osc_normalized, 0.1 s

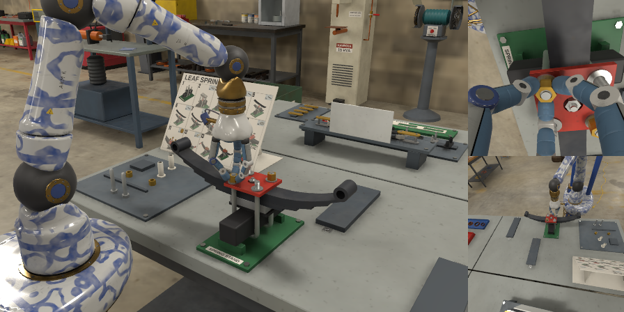R 403 -190 1032, 0 -1 -100, 80 -60 0, 17, tips 0 -16 147, 14 8 147, -14 8 148. Base. Camera -306 -750 1441, 73 57 -38, 61 -79 -2

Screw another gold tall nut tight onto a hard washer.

[0.000, 0.000, 0.000, 0.000, 0.000, 0.000, 1.00, 0.000, 0.085, -0.047, -0.109, -0.064, -0.066, 0.109, -0.070, -0.072, 0.000, 0.000, 0.000]
